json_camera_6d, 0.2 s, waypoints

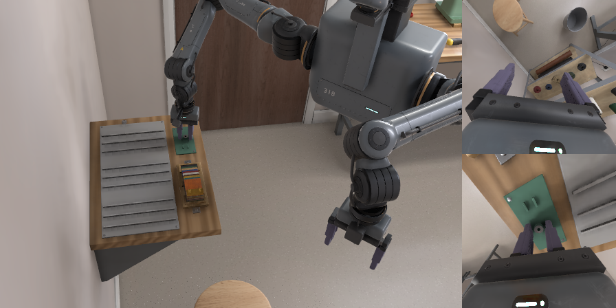R -165 -69 1908, -4 70 71, -100 -9 2, 27. L 256 201 1112, -5 70 71, 83 42 -36, 94. Base. Camera 1331, 5 -70 -71
{"right": {"position": [-0.165, -0.069, 1.908], "rotation": [-0.078, 0.707, -0.703, -0.996, -0.086, 0.024], "gripper": 0.027}, "left": {"position": [0.256, 0.201, 1.112], "rotation": [0.557, -0.572, 0.602, 0.829, 0.424, -0.365], "gripper": 0.094}, "base": [0.000, 0.000, 0.000]}

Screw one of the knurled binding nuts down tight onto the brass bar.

{"right": {"position": [-0.165, -0.069, 1.908], "rotation": [-0.078, 0.707, -0.703, -0.996, -0.086, 0.024], "gripper": 0.014}, "left": {"position": [0.256, 0.201, 1.112], "rotation": [0.557, -0.572, 0.602, 0.829, 0.424, -0.365], "gripper": 0.094}, "base": [0.000, 0.000, 0.000]}
